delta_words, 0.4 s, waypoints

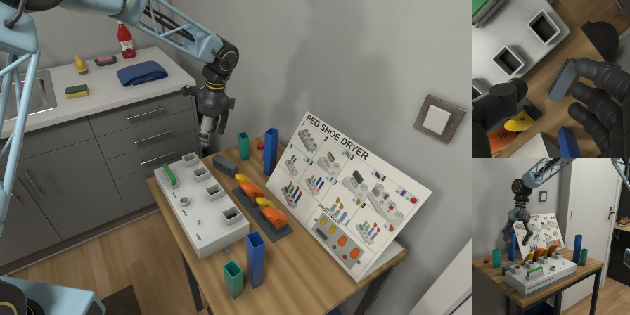R -103 553 793, -18 98 10, 24 -5 97, 50, tips 0 -40 176, 30 35 178, 0 33 178, -30 34 178. Base. Camera 753, -2 64 77, 100 3 0

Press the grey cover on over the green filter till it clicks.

R right 37 down 42 away 26 tipnear 4 cw 16 tipright 6 close 6t500506500i500498500m500499500r500499500 B500500500
